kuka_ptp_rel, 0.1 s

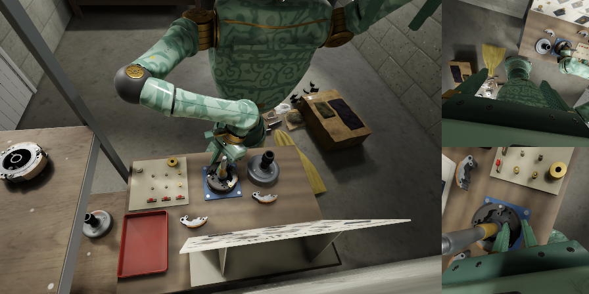R joints 104 38 -108 124 -150 117 107, 437 -214 899, 21 -36 -91, -86 -50 0, 26. L joints 161 28 -103 86 -93 140 -173, 374 139 1322, 3 -1 -100, 0 -100 1, 110. Torso joints 280. Base. Camera 781 -286 1527, -55 12 -83, 14 99 6

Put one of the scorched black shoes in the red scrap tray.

R: PTP_REL {A1 0.01, A2 0.01, A3 0.00, A4 0.06, A5 -0.02, A6 0.03, A7 0.03}
R: GRIP(0.0)
